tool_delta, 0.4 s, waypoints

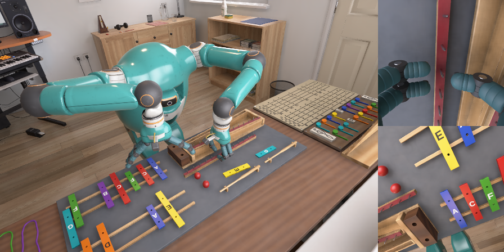R -124 489 524, 0 100 1, -99 0 -17, 126, tips 0 -102 126, 12 102 129, -12 102 129. L 73 622 687, -7 99 11, -56 -13 82, 21, tips 0 19 130, 12 -19 131, -12 -19 130. Base. Camera 662, -4 57 82, 100 7 0

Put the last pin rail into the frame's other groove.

R500500500t500499500i500501500m500501500 L500497523499500500487t500495500i500508500m500508500 B500500500
